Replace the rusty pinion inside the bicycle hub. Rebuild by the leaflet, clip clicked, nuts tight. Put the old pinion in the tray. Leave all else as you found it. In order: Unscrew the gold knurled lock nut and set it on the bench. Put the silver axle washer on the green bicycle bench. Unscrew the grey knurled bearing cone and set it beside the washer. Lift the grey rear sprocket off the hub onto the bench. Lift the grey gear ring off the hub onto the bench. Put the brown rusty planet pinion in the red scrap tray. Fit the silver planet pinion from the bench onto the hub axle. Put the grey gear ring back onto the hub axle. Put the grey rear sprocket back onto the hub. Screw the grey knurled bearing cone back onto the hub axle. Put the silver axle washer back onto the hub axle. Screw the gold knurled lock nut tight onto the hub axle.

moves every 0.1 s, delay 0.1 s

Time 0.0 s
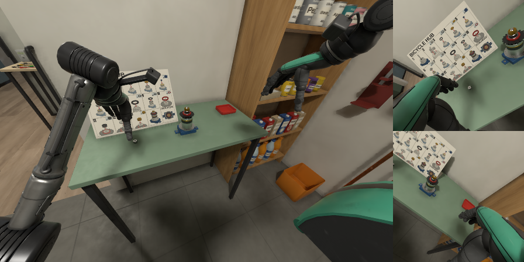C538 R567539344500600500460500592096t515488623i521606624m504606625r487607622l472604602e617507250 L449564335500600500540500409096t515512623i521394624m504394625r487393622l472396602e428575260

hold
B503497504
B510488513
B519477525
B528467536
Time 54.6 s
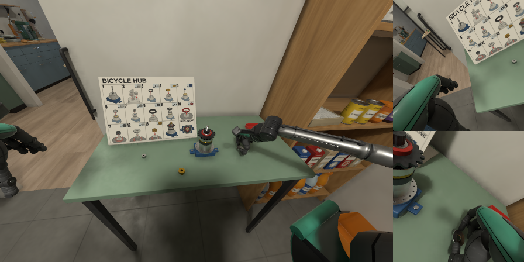C538 R557609358500600499497501600015t517526607i517566608m506545563r489543556l478542551e618543274 L411564294500600500541500409096t515512623i521394624m504394625r487393622l472396602e379559210

R500514500501520500500t500502498i501494497
R499507500500513500500i500495497
Rt499501499i500496498m500499502r500499501l500499501
Rr500499502
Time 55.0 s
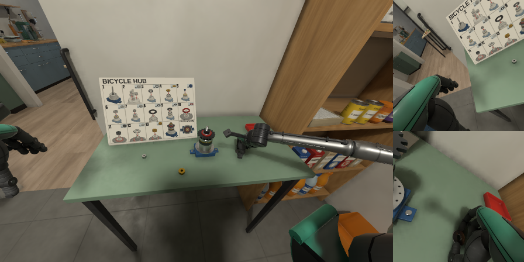C537 R556614358500600500519500598015t517526606i517566608m506545563r489543556l478542551e615541281 L411565294500600500541500409096t515512623i521394624m504394625r487393622l472396602e380559210

Rt500502499i501494498
Ri501495499r500501500
Rt500501500i500498500m500500499r500500499
R500500499500499500500t500499500i500501500
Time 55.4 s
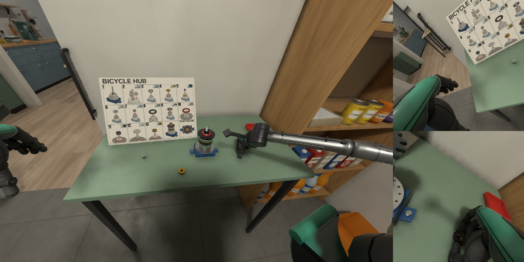C537 R556614358500600500519500598015t517526607i517566608m506544565r490543558l478541552e615540281 L411565294500600500541500409096t515512623i521394624m504394625r487393622l472396602e380559210

Rt500498500i500502500
Rt500497500i500502500
Rt499497500i499503500
Rt499494500i499507500m500500502r500500501l500500501
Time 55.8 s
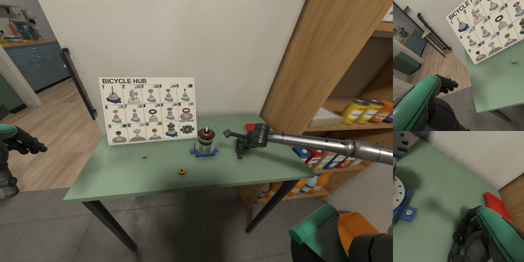C538 R556614358500600500518500598018t517523607i517568607m506544564r490542557l478541552e615541281 L411565294500600500541500409096t515512623i521394624m504394625r487393622l472396602e379559210

R501497500t497492500i498510500m500499505r500498503l501499504
R501492500500501500500t500495500i499509500m500500506r500498506
R500484500500508500500t501499500i500504500m500500506r500499505l500500503
R499479500500515500500i500499500m500500505r500500504l500500503
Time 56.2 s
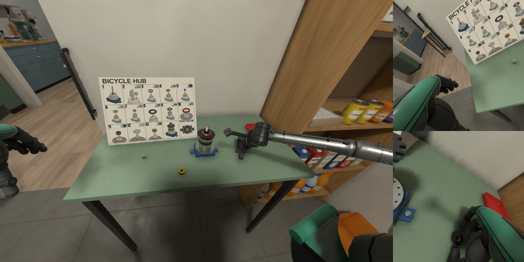C538 R557612357500600500520500598030t515516607i516578607m506544570r490540562l478540556e615541280 L411565294500600499541500409096t515512623i521394624m504394625r487393622l472396602e379559210

R499479500500519500500t500501500l500500502
R500482500499519500500i500498500r500500502
R500490500499513500500m500500501l501500501
Rr500500501
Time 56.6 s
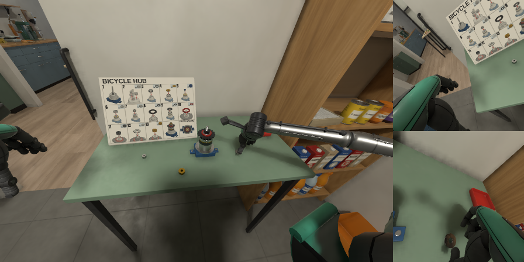C538 R557605358499600500544500590028t516517607i516576608m506544574r490540565l478540558e613539284 L411565294500600500541500409096t515512623i521394624m504394625r487393622l472396602e380559210

hold
Rl500499501
hold
Rt501499504i500503506m500500504
Rt502491512i501513514m499505522
Rt501481516i504522516m498523542
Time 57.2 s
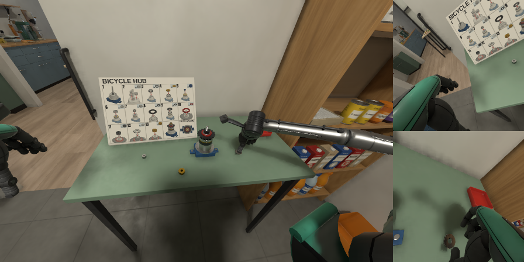C538 R556604358500600500545500589028t516517608i516577610m506543575r490540566l478539560e613538285 L411565294500600500541500409096t515512623i521394624m504394625r487393622l472396602e380559210

Rt501475511i506522509m499554543
Rt501480504i506514502m501555525
Rt498491500i504506499m502534505
Rt497497499m501515499
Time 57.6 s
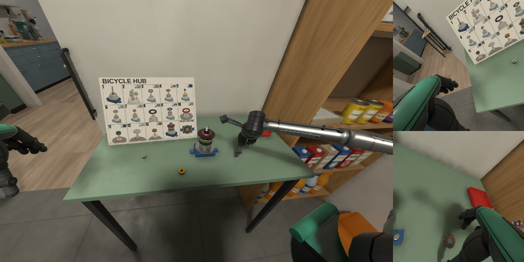C538 R556604358500600500545500589092t518491624i522604625m505592626r490540566l478539560e613538285 L411565294500600500541500409096t515512623i521394624m504394625r487393622l472396602e379559210

hold
R500497500500501500500t499503501i500498501m500495501
R499485500500508500500t500509501i500493500m500487500
R496470499500515500500t500514501i500490500m500488500
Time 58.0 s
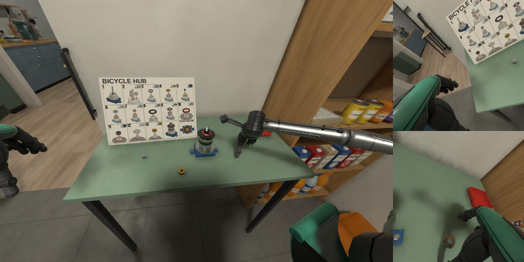C538 R557604358500600500547500588096t515490624i523602626m506601625r490540566l478539560e612538285 L411565294500600500541500409096t515512623i521394624m504394625r487393622l472396602e379559210

R490459499500519500500t500512500i500490499m501489500
R484456499500519499500t500511500i500489500m501488500
R478456500500519499500t500512500i500488500m500488500
R472459499499520500500t500513500i501488500m500488500
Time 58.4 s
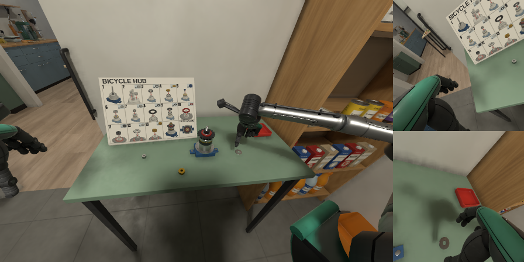C537 R553590358500600500565500576068t515505624i523589625m507587625r490540566l478539560e608534291 L411565294500600500541500409096t515512623i521394624m504394625r487393622l472396602e379559210

R466464499499520500500t500511500i501489500m500488500
R461468499500520499500t500509500i500490500m500495500e456476532
R456474498500519499500t500502500i500495500m500495500e451472529
R454480498499519500500t500503500i500497500e448467523
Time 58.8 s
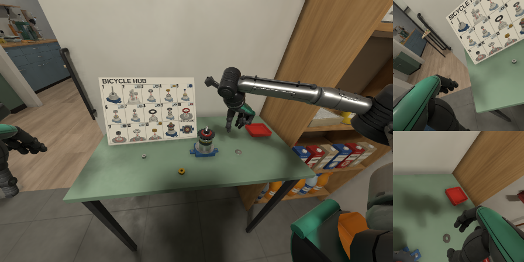C538 R540575357500600500584500555039t515519625i524574625m506573625r490540566l478539560e594525303 L411565294500600500541500409096t515512623i521394624m504394625r487393622l472396602e379559210

R453487498499519500500t500501500m500499500e444467518
R455493498500520500500t500506499i499496499m500498499r500500499l501500499e444469512
R464502498500520500500t500501500i500499500m500499500r500500501l501500500e451479508
R476507499500518500500t500504499i500498500m500497500r500500499e463487504
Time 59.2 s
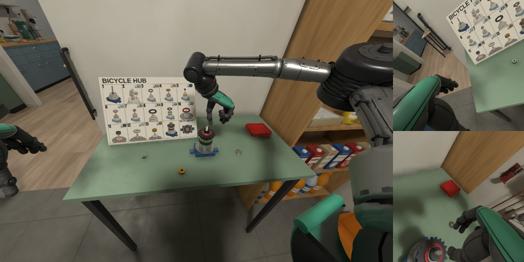C538 R522569357500600500595500530033t515522624i524570625m506571625r490540566l479539559e572513311 L411565294500600499541500409096t515512623i521394624m504394625r487393622l472396602e380559210

R489508499500511500500t500499500i500501500m500500501r500500501
R496503500i500501500m500501500
hold
hold
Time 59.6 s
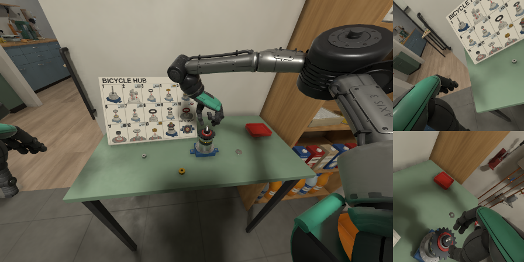C538 R515572356501600500599499513031t515524624i524570625m506570625r490540566l479539559e562509313 L411565294500600499541499409096t515512623i521394624m504394625r487393622l472396602e380558210

R501510500500508501500
R501520501500516501500
R501523501500520500500
R500518501500520500500
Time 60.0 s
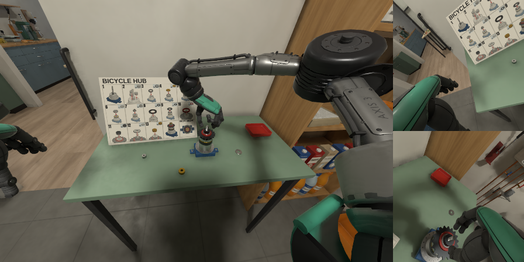C538 R515575357500600500600500502032t515523624i524570625m506570625r490540566l479539560e560512314 L411565294500600500541500409096t515512623i521394624m504394625r487393622l472396602e380559210

R500511500500518500500
R500504499500514500500e491500501
R500500499500508500500e494495499
R500499500
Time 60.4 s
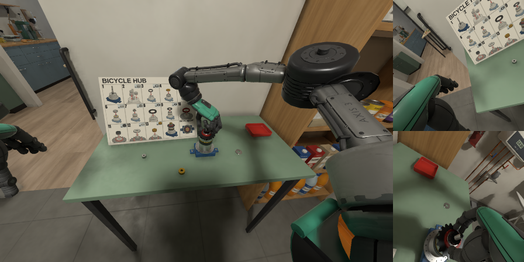C538 R515581357500600500597500478032t515523624i524570625m506570625r490540566l479539560e557515315 L411564294500600500541500409096t515512623i521394624m504394625r487393622l472396602e380558210

hold
hold
Rt500502500i500498500m500497500
Rt500504500i500496500m500495500
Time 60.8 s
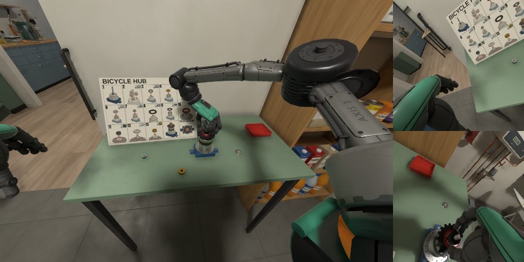C537 R515581357500600500597500475032t515523624i524570625m506570625r490540566l479539560e556515316 L411565294500600499541500409096t515512623i521394624m504394625r487393622l472396602e379559210

R501499500500499500500t500504500i500496500
Rt500504500i500495500m500495500
Rt500503500i500495500m500495500
R500500499500499500500t500499500i500495500m500495500
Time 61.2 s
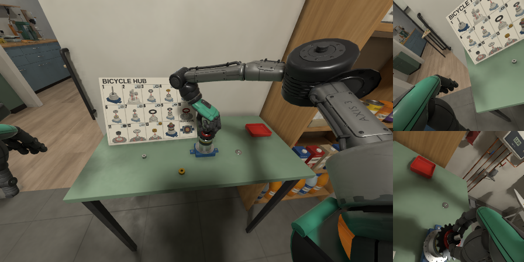C537 R515581357500600500597500476024t515527624i524565625m506565625r490540566l479539560e556514315 L411565294500600500541500409096t515512623i521394624m504394625r487393622l472396602e380559210

R500500499500498500500i500495500m500498500
R500500500500496500500t500506499i500498499m500498499r500500499
R499500500500490500500t501517496i499494498m499493497r500500497l500500498
R499500500500482500500t502520494i498492497m499492496l500500497
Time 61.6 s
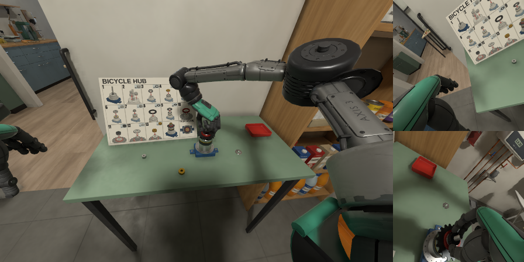C537 R515581357500600500598500479020t515526624i524562626m507562625r490540566l479539560e556514315 L411565294500600500541500409096t515512623i521394624m504394625r487393622l472396602e379559210

R500499499500467500500i498491497m499491496r500500497
R500499499500453500500t500518494i498489496m500490496r500500497l501501497e525489492
R500499500500445500500r500500497
R500499500500443500500t499521493i498487496m500490496r500500497l501501498e540493487
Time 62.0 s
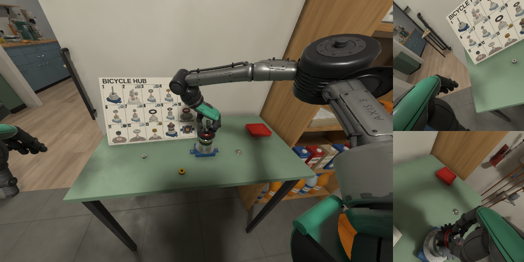C538 R515581357500600500598500521017t517530624i524562625m505561625r490540562l479539556e563512313 L411565294500600499541499409096t515512623i521394624m504394625r487393622l472396602e380559210

R500499499500443501500t499524492i498486495m500488495r500500497l500500498e548505486
R500499499500443501500t500525491l500500498
R499500499500443501500r500501498l500500498e554526482
R499499499500443500500m499487494r500501498l500501498
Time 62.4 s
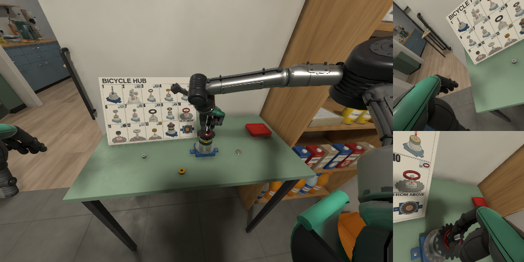C538 R515580357500600499552501585017t516530624i524562625m506561625r490540559l479540553e581512308 L411565294500600499541499409096t515512623i521394624m504394625r487393622l472396602e379559210

R500499499500443500500
R500499499500444501500
R501499499500446501500r500501499l500501499
R501499499500448501500
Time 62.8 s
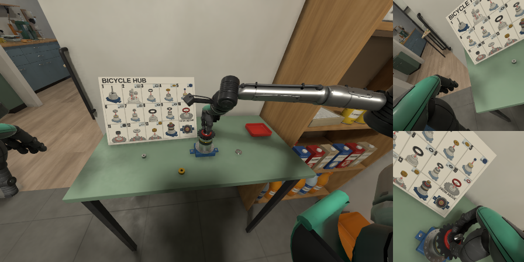C538 R515580356501600500475501597016t515530624i524562625m506561625r490541557l479541551e599523299 L411564294500600499540499409096t515512623i521394624m504394625r487393622l472396602e379558210

R501499499499450501500
R501499499499452501500r499502499
R501499499499452501500
R501499499499452501500
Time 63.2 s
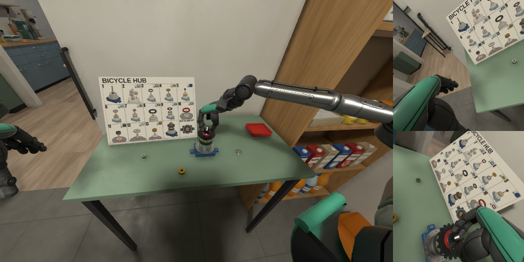C538 R515580356501600500418501557016t515530624i524562625m505561625r490542556l478542551e604528295 L411564294500600499541499409096t515512623i521394624m504394625r487393622l472396602e380558210

R501499499499450501500e481505519 Le500499500
R501499499498447501500
R501499500498444500500
R501499500499443500500e455499531
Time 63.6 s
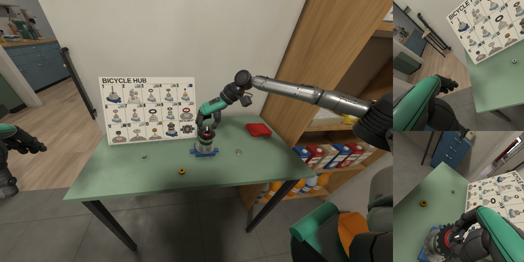C538 R515580357500600501400501491016t515530624i524562625m505561625r490543556l478542550e597530302 L411565294500600500541500409096t515512623i521394624m504394625r487393622l472396602e380558210

R501499500499443500500
R501499500499443500500e448497524
R501499500499443500500
R501499500500443500500e449494515
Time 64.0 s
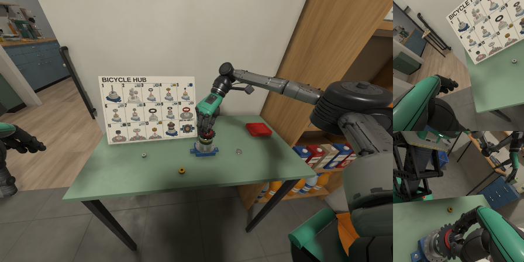C538 R516580357500600500437500422016t515530624i524562625m505561625r490543556l478542550e579529313 L411564294500600500541500409096t515512623i521394624m504394625r487393622l472396602e380558210

R500499500500443499500
R500499499500442499500e458483505
R500499499500446499500e466472499
R501499499500465499500
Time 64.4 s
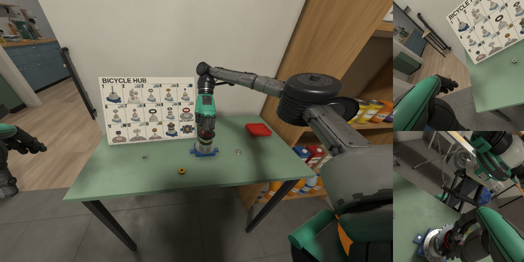C538 R515580357499600500513500401016t515530624i524561625m505561625r490543556l478542550e560527318 L411565294500600499541499409096t515512623i521394624m504394625r487393622l472396602e380558210

hold
R501499500500498500500
hold
Rt501519494i498490497m500490496
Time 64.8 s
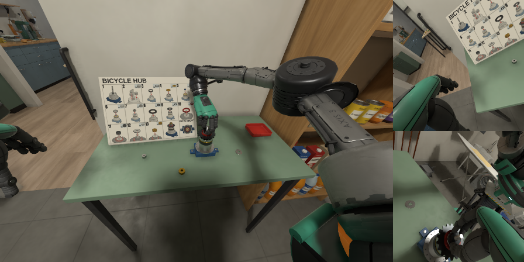C538 R515580357500600500543500410016t515530624i524561625m505561625r490543556l478542550e555521317 L411565294500600499541499409096t515512623i521394624m504394625r487393622l472396602e380558210

R500499500500501500500t500507499i499497499m500496499
R501499500500503500500t500499500i500501500m500501500
R501499500500509500500t500499500i500501500
R500500500500518500500t500499499i500501499m500502499e505501500
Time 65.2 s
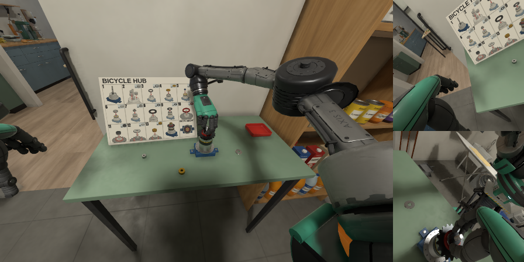C538 R516580357500600500540500409020t514528624i524562625m505562626r490543556l478542550e555522318 L411565294500600500541500409096t515512623i521394624m504394625r487393622l472396602e380558210

R500500500500534500500t500498500i500502500
R500500500501548500500t501497500i500504500m500503500e528501496
R501500500500556500500m500503500
R501499500500558501500t500499500
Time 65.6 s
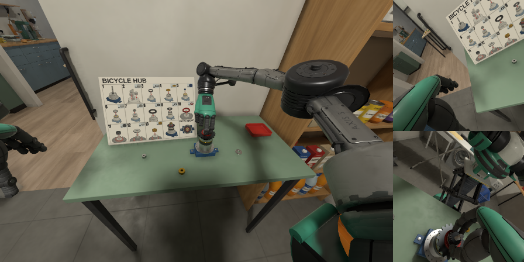C538 R516580357501600501490501401026t515525624i524566625m505565625r490543556l478542550e560522317 L411564294500600499541499409096t515512623i521394624m504394625r487393622l472396602e380558210

R501499499500558501500t500501500i500501500m500502500r500499502l500499501
R501499499500558501500r500498506l501498505e557508479
R500499499500558501500i500501500m501501500r500499505l501497505
R500498499500558501500r500498504l501499505
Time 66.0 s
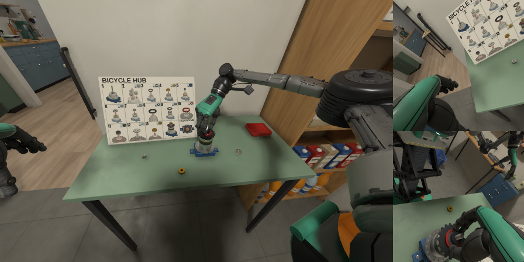C538 R516581357501600500421501439027t515525624i524567625m506568625r490541560l479540554e580524312 L411564294500600500540500409096t515512623i521394624m504394625r487393622l472396602e379558210

R500499499501558501500r500498504l500500504
R500499499501557501500e538503470
R499499499501553501500r500500502
R498499498501549501500r500501502l500500501
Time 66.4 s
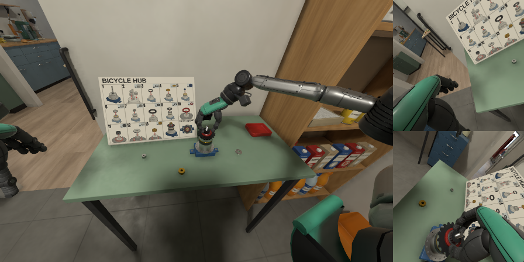C538 R516580357501600499401501515028t515525624i524568625m506568625r490539564l478539558e598526300 L411565294500600499541499409096t515512623i521394624m504394625r487393622l472396602e379558210

R498500499501546501500
R499500499501546500500e508506494
R499499500500547500500
R499499500500550500500e493501509
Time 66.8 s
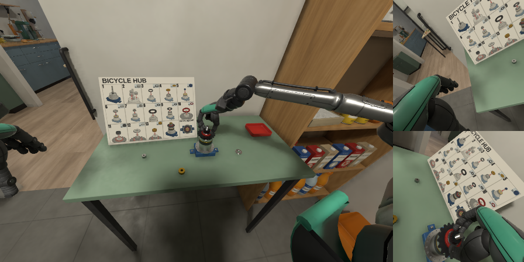C538 R515581356500600499431501572028t515525624i524568625m506568625r490540566l478539559e604527295 L411564294500600500541500409096t515512623i521394624m504394625r487393622l472396602e379558210

R499499500501553500500
R499500500501555499500
R499499500501557499500e462480527
R499499500500558499500
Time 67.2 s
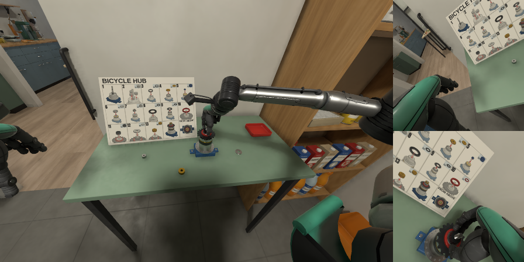C538 R515581357499600499497501600028t515525624i524568625m506568625r490540566l478539559e598526300 L411565294500600500541500409096t515512623i521394624m504394625r487393622l472396602e379558210

R499499500500558498500e450479526
R499500500499557498500e447483523
R500500500500557498500
R500500499499558499500e452494515
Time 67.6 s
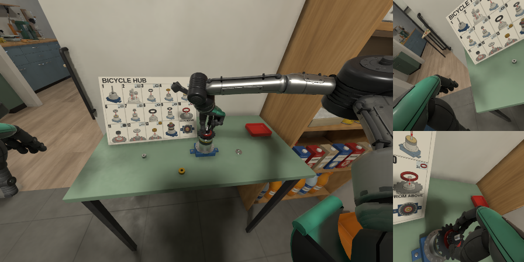C538 R515580357499600500577501563028t515525624i524568625m506568625r490540566l478539559e575518312 L411564294500600500541500409096t515512623i521394624m504394625r487393622l472396602e380558210

R500501498499558499500e454491510
R500499499499557499500e458490506
R500499500499555499500e463492503
R500499500499537499500
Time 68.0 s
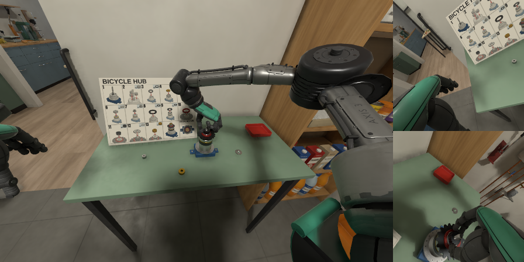C537 R515581357500600500600500498028t515525624i524568625m506568625r490540566l478539559e562516315 L411565294500600500541500409096t515512623i521394624m504394625r487393622l472396602e380559210

R500499500500516500500
hold
hold
hold
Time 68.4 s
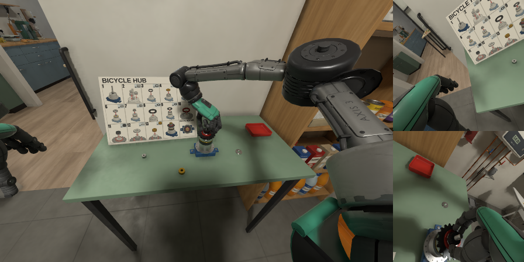C538 R515580357500600500597500474028t515525624i524568625m506568625r490540566l478539559e556514315 L411564294500600500541500409096t515512623i521394624m504394625r487393622l472396602e379558210

hold
R499500500500499500500t500505500i500496500m500495500
hold
R500500499500498500500i500496500m500495500
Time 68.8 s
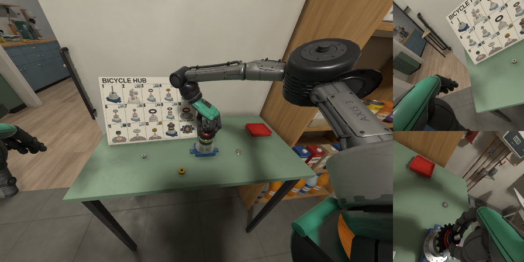C538 R515580357500600500597500475023t515528624i524566625m506565625r490540566l478539559e557514315 L411564294500600499541500409096t515512623i521394624m504394625r487393622l472396602e380558210

Rt500499500i500496500m500495500
R501500499500498500500t500505498i499498499m500498499l501500500
R500500500500496500500t501514496i499495498m499496497r500500498l501500498
R500499500500490500500t502522493i498492497m499493496r500500497
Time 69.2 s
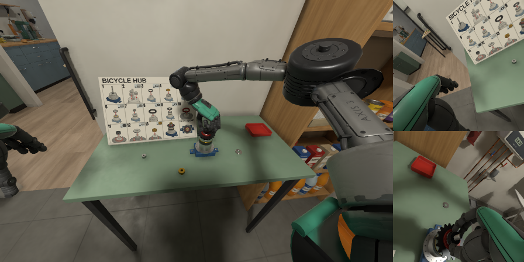C538 R515581356500600500598500479019t515529624i524563625m506562625r490540565l479539559e557514315 L411564294500600499541500409096t515512623i521394624m504394625r487393622l472396602e379558210

R500499500500483500500t502522493r500500497l501500497
R501499499500467500500i499491497m500492497r500500497e512489495
R501499499500453500500t501516495i499492498m500494498r500500497l501500498
R501499499500445500500t500514496i499493498r500500497l500500498
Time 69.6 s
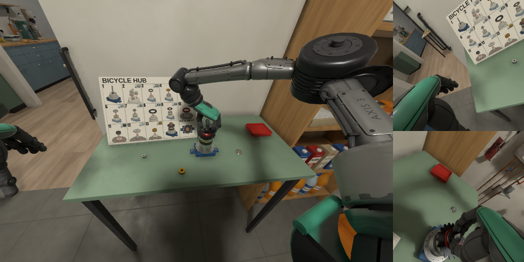C538 R515581356500600500599500512017t516531624i524564625m506562624r490540562l479539556e560512314 L411565294500600499541499409096t515512623i521394624m504394625r487393622l472396602e380558210

R500499500500443500500t500516495i499492498r500500497l500500498e539495488
R500500500500443500500t500518494i499491497m500493497r500501497l500500498e546505487
R500499500501443500500t500519494i498490497m500492497l500501498
R499499500500443501500r500501498l500501498e557528482
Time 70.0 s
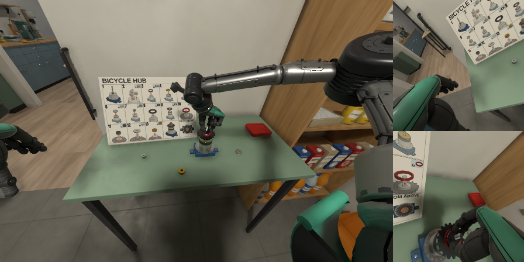C538 R515581357500600499561500579017t516531624i524563625m506562625r490540558l479540553e575511310 L411565294500600500541500409096t515512623i521394624m504394625r487393622l472396602e379558210

R499499500500443501500r500501498
R500499500500443501500
R500499499501443500500r499501499l500501499
R500500499500445500500
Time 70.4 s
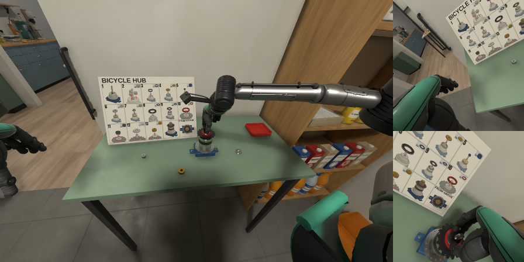C538 R515580356500600499485501599017t515531624i523564625m506563625r490541556l478541552e596521301 L411564294500600500540500409096t515512623i521394624m504394625r487393622l472396602e379558210

R500500500500448501500e518511484
R500499500500451501500
R500499499500453501500
R500500499500453500500
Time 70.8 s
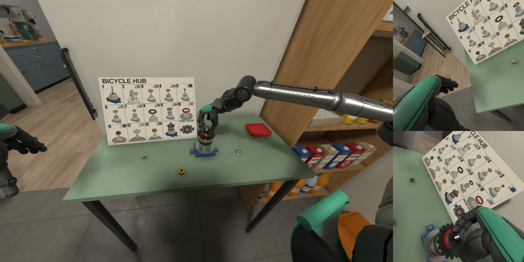C538 R515581357500600500424500565017t515531624i523564625m506563625r490542556l478542551e604527295 L411565294500600500541500409096t515512623i521394624m504394625r487393622l472396602e379558210

R500499500500452500500e488508513 Le500500501
R500499499500450501500
R500500499499447501500
R500499499500444500500
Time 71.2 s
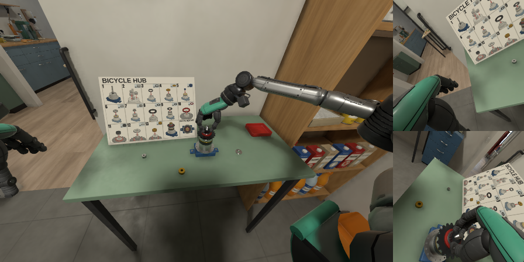C538 R516580357500600500400500503017t515531624i523564625m506563625r490542556l478542551e600529299 L411564294500600499541500409096t515512623i521394624m504394625r487393622l472396602e379558210

R500499499500442500500
R500499499500442500500e451497528
R500499499500443500500
R500499499500443500500e448497520
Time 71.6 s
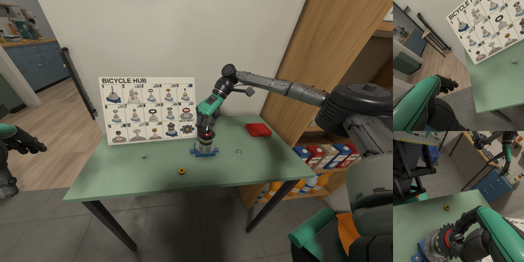C538 R515581357500600500429500430017t515531624i523564625m506563625r490542556l478542551e584530311 L411565294500600499541500409096t515512623i521394624m504394625r487393622l472396602e379558210

R500500499500442499500e447495516
R500499499501442499500
R500499499501444499500e460485505
R501500499500446499500e465475500
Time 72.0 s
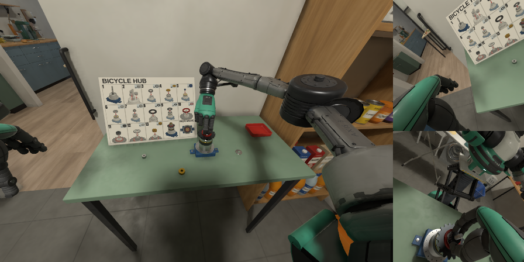C538 R515581357498600500501500400017t515530624i523563625m506562625r490542556l478542551e564528317 L411565294500600499541500409096t515512623i521394624m504394625r487393622l472396602e380558210

R501499499501462498500t499520493i499491497r500501500
R501499500501483498500
hold
hold
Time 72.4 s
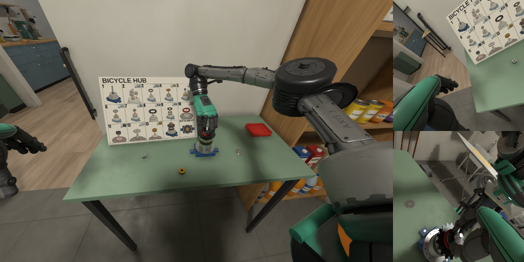C538 R515580357500600499543499410017t515530624i524563625m506562625r490543556l478542551e555522317 L411565294500600499541500409096t515512623i521394624m504394625r487393622l472396602e380558210

Rt500516495i499492498m500493497e499495499
R501499499501503500500t500507498i500497499m500497499
R501499499500509500500t501500500i500501500m500500499
R501499499500518500500t501499500i500501500m500501500
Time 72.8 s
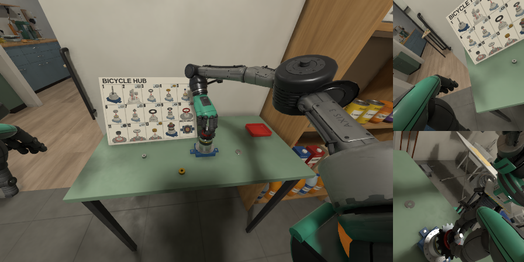C538 R515580357500600500540500409019t514529624i524563625m506562625r490543556l478542551e554521317 L411565294500600500541500409096t515512623i521394624m504394625r487393622l472396602e380558210

R501500500500534500500t501499500i500502500m500502500
R501500500500548500500t501499500i500503500m500502500e526503498
R502500500500556500500m500502500
R501499500500558500500t500499500i500501500
